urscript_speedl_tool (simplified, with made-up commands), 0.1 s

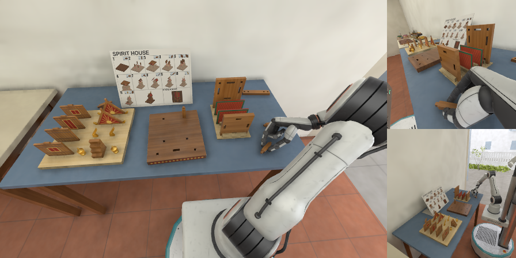R 343 609 396, -50 74 -45, -67 -1 74, 2, tips 23 48 177, 23 81 178, 10 61 92, -14 58 82, -30 59 75. Base. Head -4 51. Camera 615, 0 78 63, 100 0 0

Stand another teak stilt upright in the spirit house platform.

speedl(in_tool([0.061, -0.004, -0.071, 0.00, 0.00, 0.00]), a=5)
rq_move(255)
set_thumb([-0.002, -0.060, 0.020])
set_index([-0.010, 0.060, 0.030])
set_middle([0.000, 0.000, 0.000])
set_ring([0.000, 0.002, -0.009])
set_little([0.000, 0.000, 0.000])
set_base([0.000, 0.000, 0.00])
set_head([0.00, 0.00])
